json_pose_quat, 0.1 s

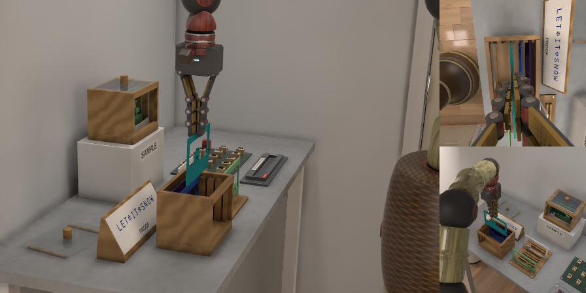R 572 354 262, 0 0 -100, 100 7 0, 2. Base. Camera 12 1742 663, 33 -90 -28, -94 -35 3
{"arm": {"position": [0.572, 0.354, 0.262], "rotation": [0.003, 0.683, 0.731, -0.001], "gripper": 0.002}, "base": [0.000, 0.000, 0.000]}

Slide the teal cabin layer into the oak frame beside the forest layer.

{"arm": {"position": [0.573, 0.354, 0.257], "rotation": [0.003, 0.682, 0.731, -0.003], "gripper": 0.000}}
